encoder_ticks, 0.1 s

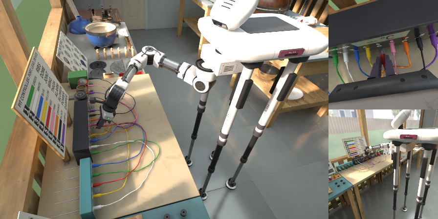R joints 50 99 -93 107 71 -69 63, 834 34 66, 50 1 -86, 1 -100 0, 11. Torso joints 602. Base. Camera 766 849 882, -25 -70 -67, -96 29 5
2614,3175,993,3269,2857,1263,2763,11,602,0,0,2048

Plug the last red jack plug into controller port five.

2598,3165,983,3251,2846,1269,2764,0,602,0,0,2048
